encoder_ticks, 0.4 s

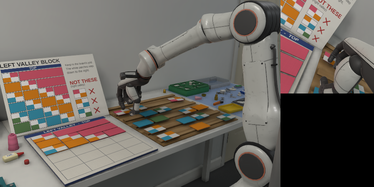R joints -1 6 111 -19 28 10, 665 10 49, 5 -1 -100, 99 -12 5, 34, tips 22 28 161, 22 105 162, 9 62 105, -14 57 94, -30 55 85. Torso joints 316. Base. Camera -243 666 479, 75 -60 -30, -62 -78 2
2040,2111,3316,1827,2362,2164,34,22,28,161,22,105,162,9,62,105,-14,57,94,-30,55,85,316,0,0,2048

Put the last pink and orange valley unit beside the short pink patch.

2163,2162,3249,1962,2384,1954,34,22,28,160,22,105,163,9,62,105,-14,57,94,-30,55,84,316,0,0,2048
